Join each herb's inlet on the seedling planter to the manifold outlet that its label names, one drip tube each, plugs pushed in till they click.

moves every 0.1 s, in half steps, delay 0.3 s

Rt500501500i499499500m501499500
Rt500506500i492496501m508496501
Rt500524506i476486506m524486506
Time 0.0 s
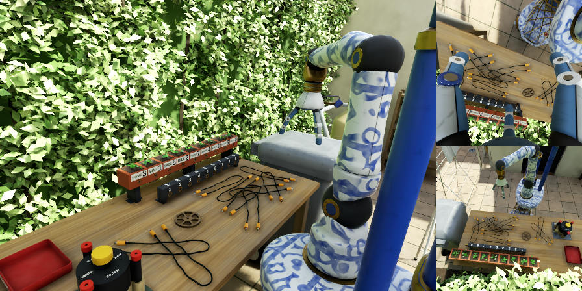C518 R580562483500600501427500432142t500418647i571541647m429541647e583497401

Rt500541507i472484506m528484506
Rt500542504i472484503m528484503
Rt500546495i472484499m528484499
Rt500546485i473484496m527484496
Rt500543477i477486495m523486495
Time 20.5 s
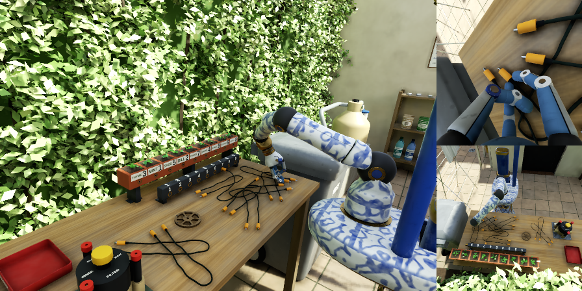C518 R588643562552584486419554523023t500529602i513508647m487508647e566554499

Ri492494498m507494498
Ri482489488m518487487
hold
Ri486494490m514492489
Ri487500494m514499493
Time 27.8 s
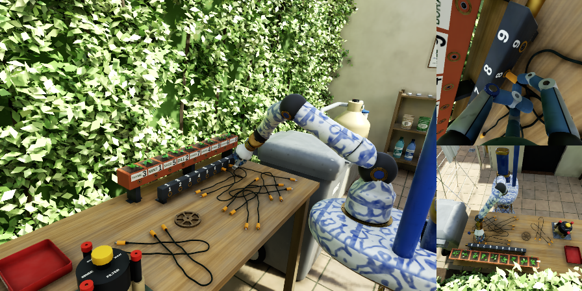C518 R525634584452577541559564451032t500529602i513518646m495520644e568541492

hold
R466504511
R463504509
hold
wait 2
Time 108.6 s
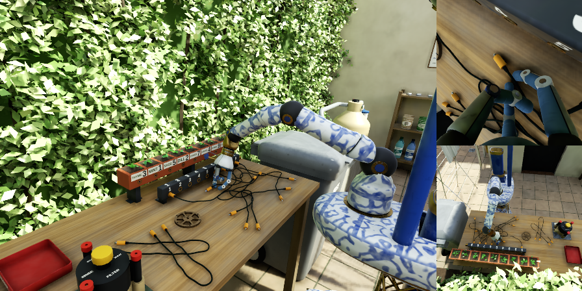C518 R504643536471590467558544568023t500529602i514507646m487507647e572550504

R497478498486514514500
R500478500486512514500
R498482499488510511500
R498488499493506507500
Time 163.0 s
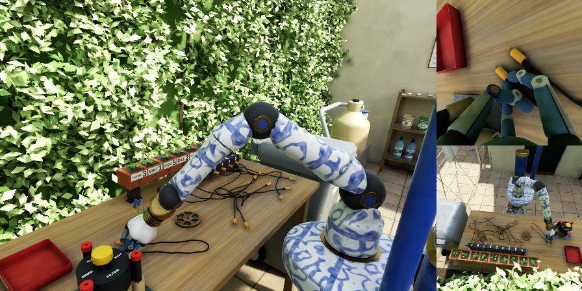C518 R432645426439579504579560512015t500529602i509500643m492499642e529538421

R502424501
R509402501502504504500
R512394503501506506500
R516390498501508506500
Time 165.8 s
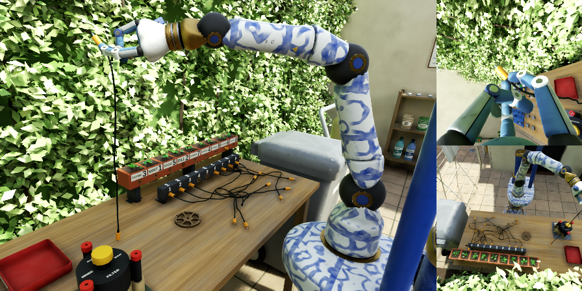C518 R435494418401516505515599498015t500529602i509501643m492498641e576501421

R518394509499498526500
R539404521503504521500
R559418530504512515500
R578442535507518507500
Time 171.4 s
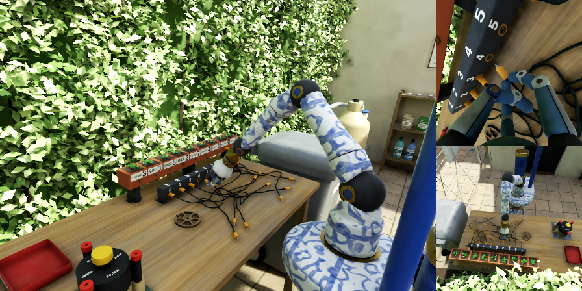C518 R498638530453581535566558452015t500529602i509502643m492498641e571527473

hold
hold
hold
hold
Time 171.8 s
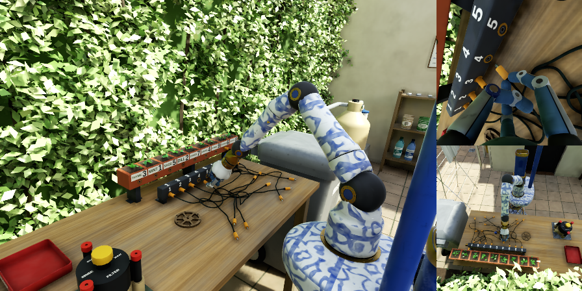C518 R497638531453581535565559452015t500529602i509502643m492498641e570528474

R498500503498492496500
R496500507497486493500
R495498511496486495500
R492496509498486496500
R493496510498486496500
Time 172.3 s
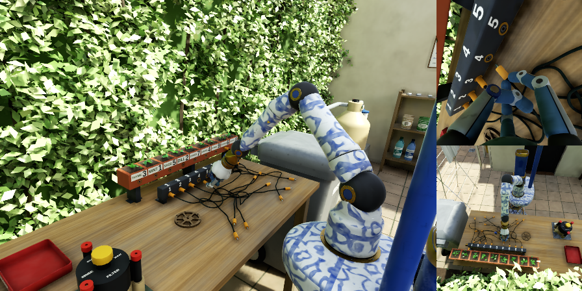C518 R497639530453582533567558453015t500529602i509502643m492498641e572529475

R494498508496488495500
R494498508497492498500
R496498507
R495500504
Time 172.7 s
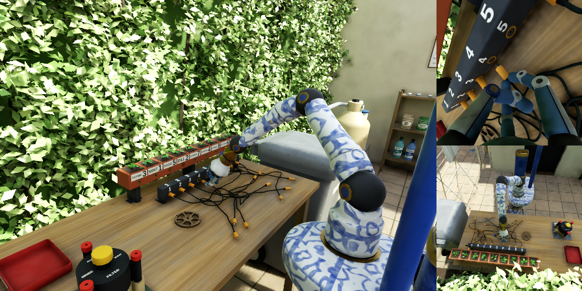C518 R495638532453584526574554460015t500529602i509502643m492498641e580535483

R492500504
R491500506
R491500506
R493498507
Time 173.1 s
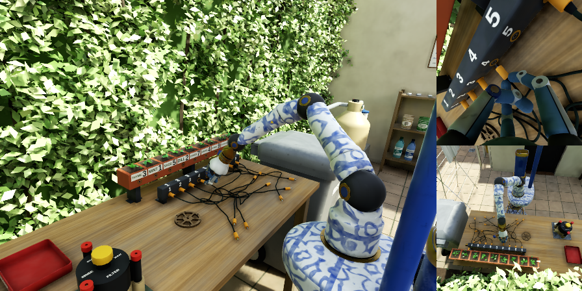C518 R494638534453585523576552461015t500529602i509502643m492498641e582539486

R493496507
R494498506
hold
hold
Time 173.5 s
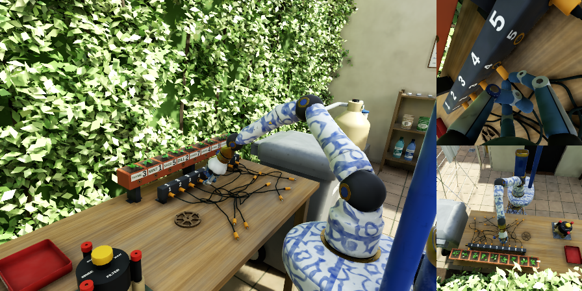C518 R493638535453585523576552461015t500529602i509503644m492499641e581540487

hold
hold
hold
R494496506507500507500
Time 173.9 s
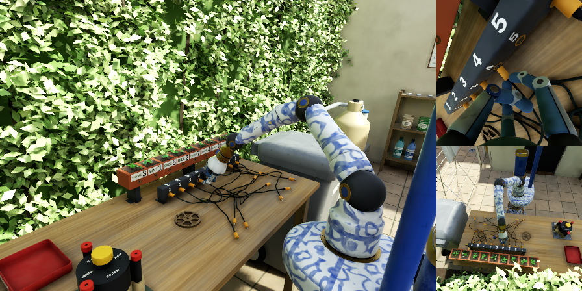C518 R492638535453585523576552461015t500529602i508504644m492500642e581541487

R489494509512500515500
R484494509515500517500
R483496510515500517500m514493491
R481494514508500513500i490492493
R480494515i490492493m515492490
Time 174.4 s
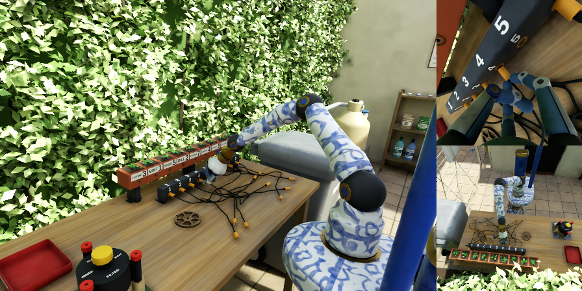C518 R492637536449582527573557464016t500529602i508506644m491502642e581539486

R477496516
R476492518m516491490
R473492518
R472492520
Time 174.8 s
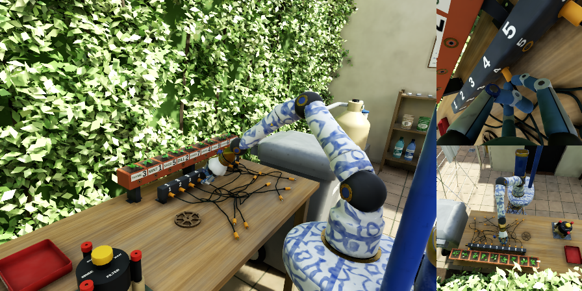C518 R490636537443576531569564467019t500529602i506510643m488505644e579538484

R472492520
hold
hold
R478498514
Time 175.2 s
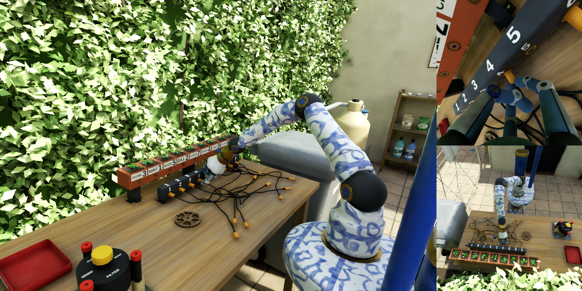C518 R489635538444577530570564467027t500529602i505517643m487512645e579539485

R491504506504502505500
R504510498
R513512492
R517510490
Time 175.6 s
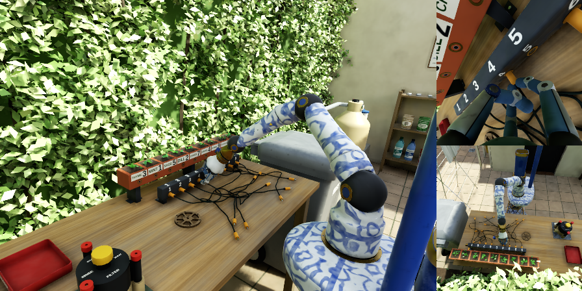C518 R488635538444577530570564467028t500529602i505518644m487513645e579539486

R512504493i490493494
R507500497i489498494m514497492
Ri487500493
Rm513497492
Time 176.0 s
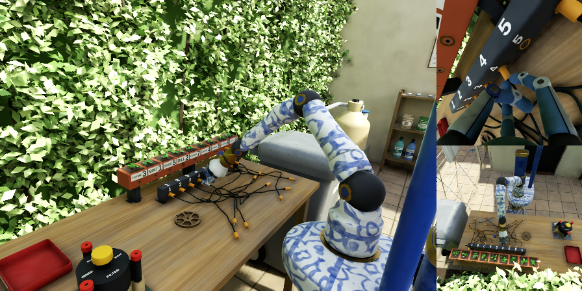C518 R491638536443575532568566467015t500529602i508504643m491499642e578536483

Ri506503499m495503501
Ri512506498m485509502
hold
Ri510504500m484510502
Ri500501504m499504503
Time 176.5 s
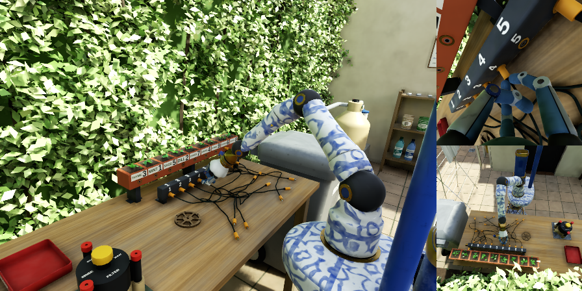C518 R492638536443575532568566467016t500529602i508505642m490498641e578535482

Ri496498504m507501503
Ri494498503m510499502
Ri496498502m508499501
hold
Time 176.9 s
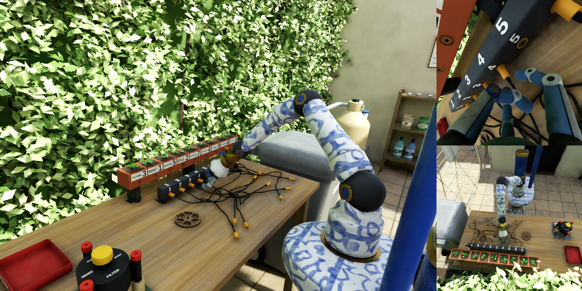C518 R492638536443575532568566467034t500529602i518509643m476509645e578535482

hold
hold
R521476490m501500500
R546454485499504497500
R567448504499510497500
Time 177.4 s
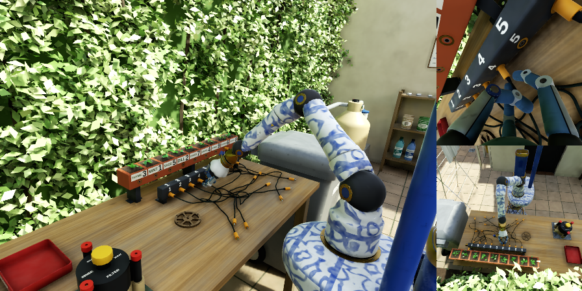C518 R492638536443575532568566467024t500529602i514507646m486508647e578535482

R576458530497516498500
R580474553495522497500
R575488567493526496500
R570496576493530496500
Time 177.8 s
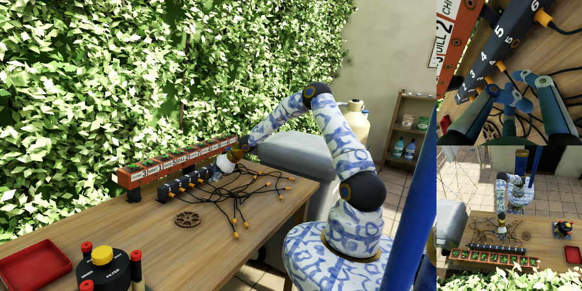C518 R501630535445576534567565465024t500529602i514507646m486508647e585528478

R567500579493532496500
R566502581494530494500e506518513
R565502582495530497500e503522517
R565502582495528497500
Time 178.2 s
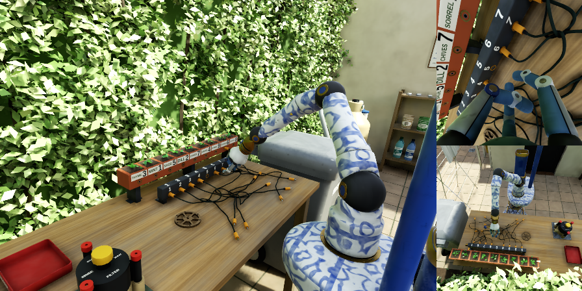C518 R518626549454579541561561449024t500529602i514507646m486508647e595528480

R564504581495526497500
R556506574497522498500
R549508567498516499500
R533516556
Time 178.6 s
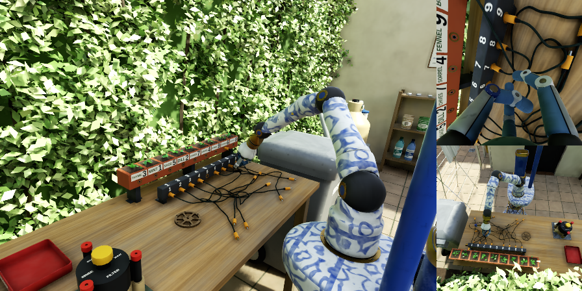C518 R533627568466582545549557434024t500529602i514507646m486508647e598534485

R514522541501504498500
R505514521
R501502506
R500498500
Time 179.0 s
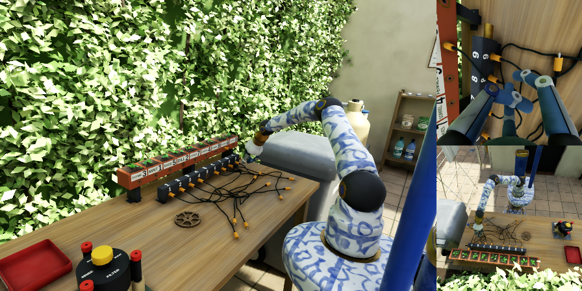C518 R543629583472584547542554427024t500529602i514507646m486508647e600543491

hold
hold
hold
R495514511500498500500
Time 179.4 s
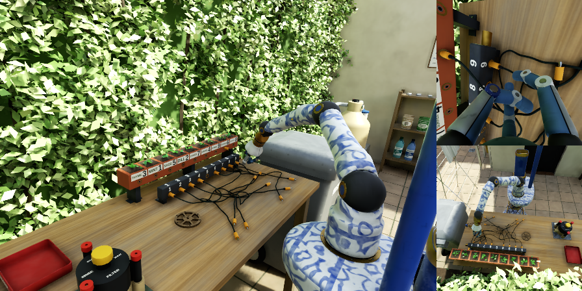C518 R544631586473584548541554427024t500529602i514507646m486508647e599546492

R491532520500494500500
R489540519
R494538513500496500500
R498534506
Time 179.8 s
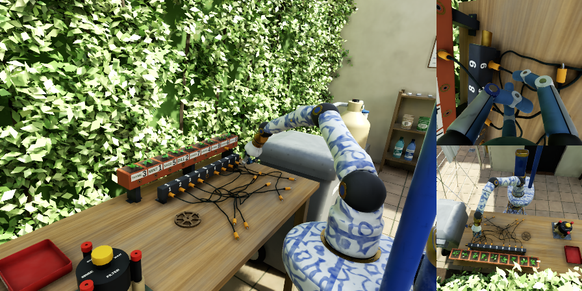C518 R543633587473584547542554427024t500529602i514507646m486508647e599548493

R499528502
R498516499
hold
hold
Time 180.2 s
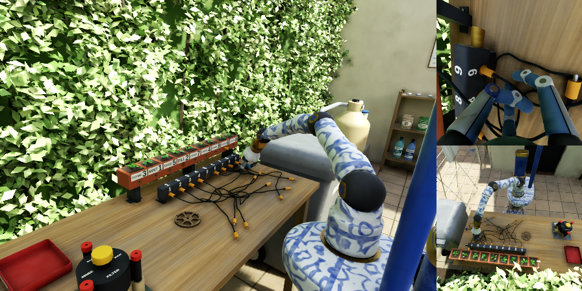C518 R542642590472584546544554428024t500529602i514507646m486508647e598556496

hold
Ri492496499m508495498
Rm508496499
Rm507496499
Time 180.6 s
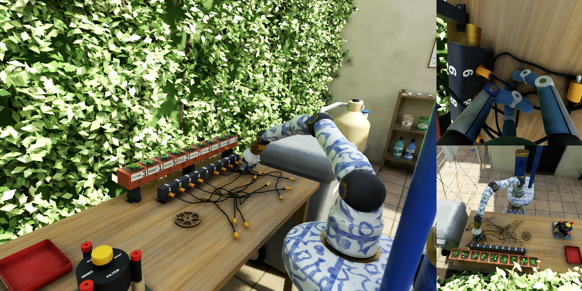C518 R542643589472584546544554428024t500529602i514507646m487508647e597558496

hold
hold
hold
hold
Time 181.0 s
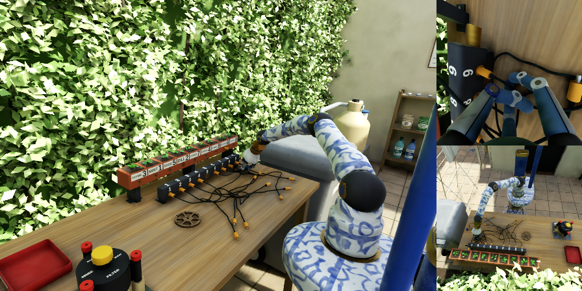C518 R542643589472584546544554428014t500529602i507504646m493504646e597557496

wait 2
R509488497
R522476493500498500500
R530470491500496500500
R536472493500494500500
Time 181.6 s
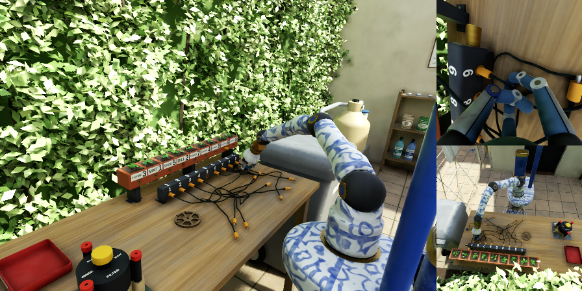C518 R542643589472584546544554428014t500529602i507504646m493503646e597557496

R543478497499492502500
R547482502499492502500
R547488510500492500500
R545494516500492500500
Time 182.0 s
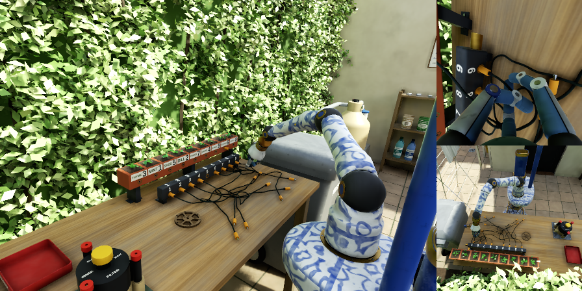C518 R549637588470584545547554430014t500529602i507503646m492503646e604553495

R546502521500492500500
R543506526500492500500
R536512529500494500500
R533516530500494500500
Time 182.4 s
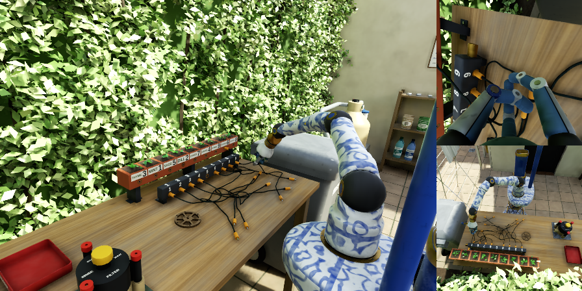C518 R559635591467584543551554433014t500529602i507503646m492503646e613554494

R528520526502494501500
R523522520502496501500
R515522513500498500500
R507522504
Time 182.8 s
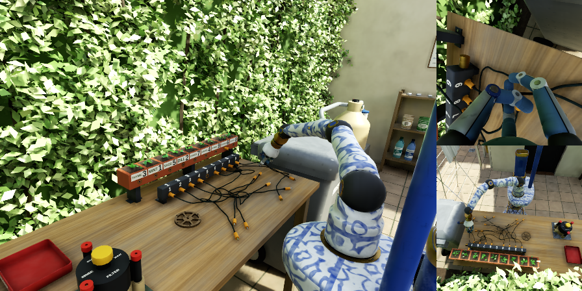C518 R567638597465584541554554436014t500529602i507503646m493503646e616564497

R497514491
R491506482
R493502486
R496500495500498500500
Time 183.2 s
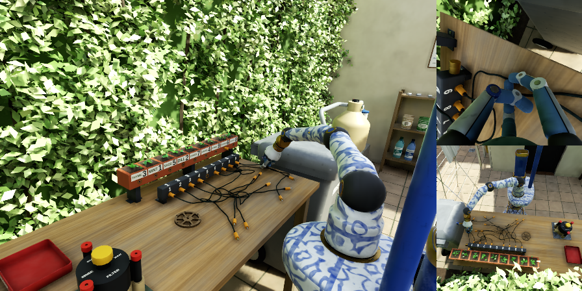C518 R569643599464584541555554437014t500529602i507503646m493503646e616571498

hold
hold
R508492510
R515484520
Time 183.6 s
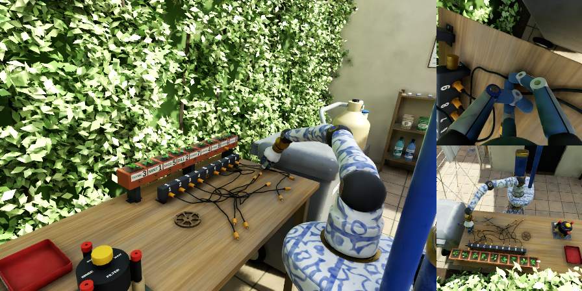C518 R568643596464584541556554437014t500529602i507503646m493503646e617568497

R519484522
R517490521
R513494513
hold
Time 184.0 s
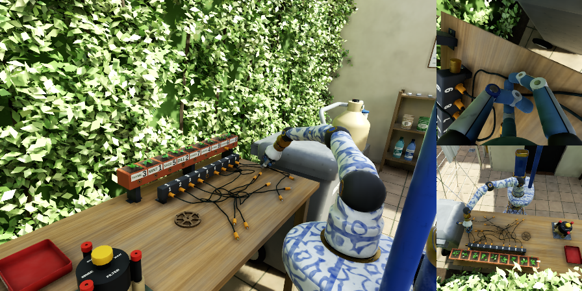C518 R570641599464584540556554437014t500529602i507503646m493503646e616570498

hold
hold
R500500500i507504501m488508500
Rm489508499
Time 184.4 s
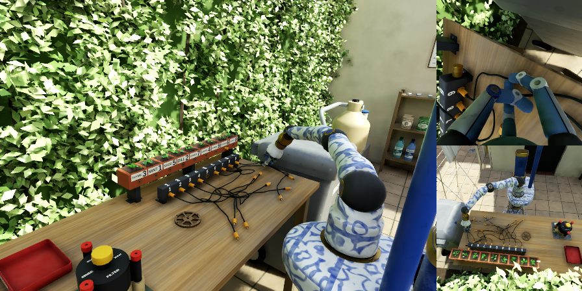C518 R572640601464584540556554437014t500529602i507503646m493503646e614573498

Ri506504501m487508500
Rm484510501
Rm482511501
Rm482511501
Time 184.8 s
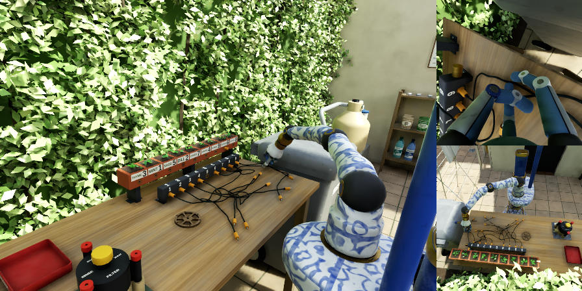C518 R572640601464584541556554437024t500529602i512506646m484509646e614573498

Rm485509500
hold
hold
hold
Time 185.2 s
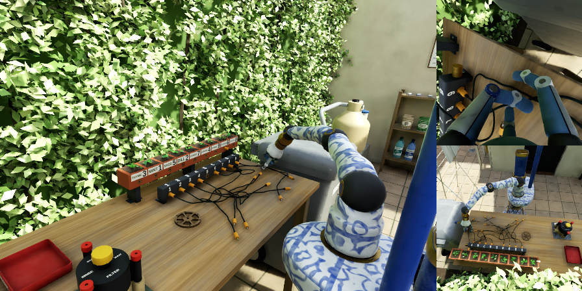C518 R572640601464584541556554437040t500529602i513508647m465521647e614573498

Rm499500500
hold
R501500498
R511500495
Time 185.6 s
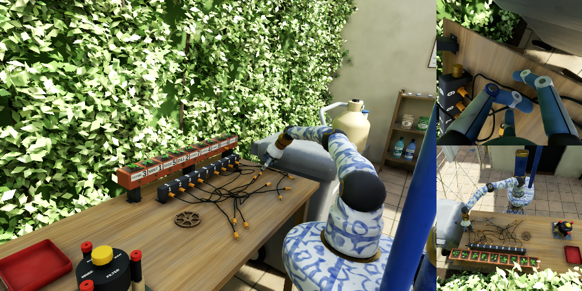C518 R572640601464584541556554437046t500529602i513508647m458525647e614573498

R522498488
R530494484e531474490
R532492481
R531488480
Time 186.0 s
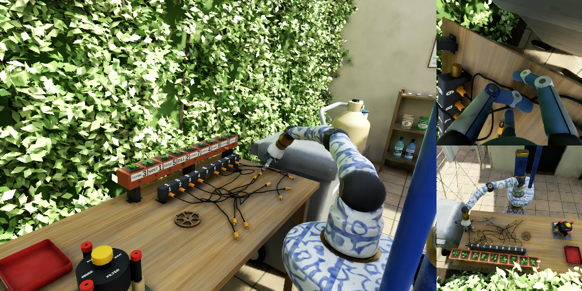C518 R574640601464584541556554437046t500529602i513508647m458524647e616572498

R529480481
R522474486
R514472490
R506480494
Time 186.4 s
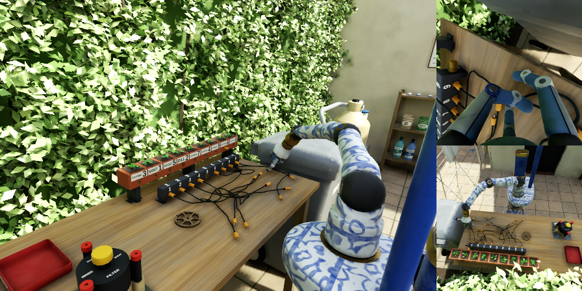C518 R581638597464584541556555437046t500529602i513508647m458524647e623566495

hold
hold
hold
R501500484
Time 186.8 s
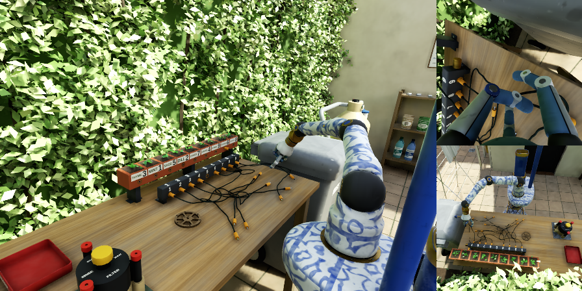C518 R583634595464584541556554437046t500529602i513508647m458524647e627562493

R500496468500502500500
R490476457500506500500
R475460454500514500500
R457466452500538500500
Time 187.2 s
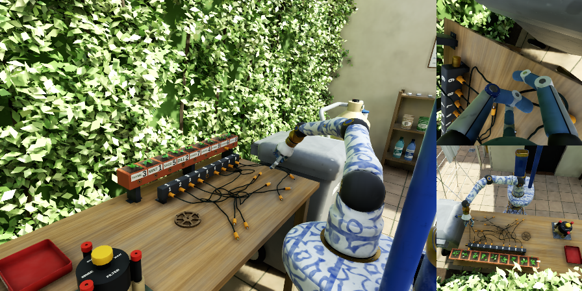C518 R584634592464584541555554437046t500529602i513508647m458524647e628561492

R445480453502562501500
R441492458502572501500
R447496464502576501500
R448498470503578499500
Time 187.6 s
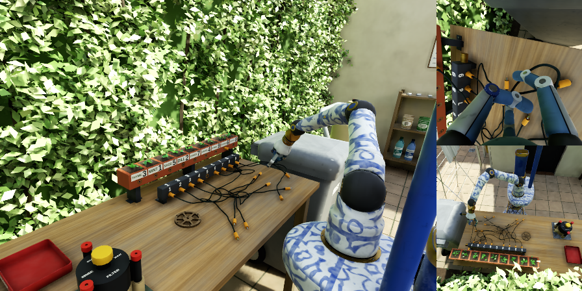C518 R577627583474583548540555427046t500529602i513508647m458525647e626543486

R444500472504578498500
R443510474505570496500
R447522474505560496500
R463536483503538495500
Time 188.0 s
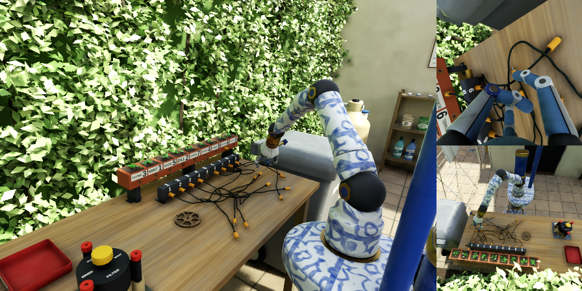C518 R566627575503582557494557418046t500529602i513508647m458525647e588526478

R482546491501516496500
R495532497
hold
hold
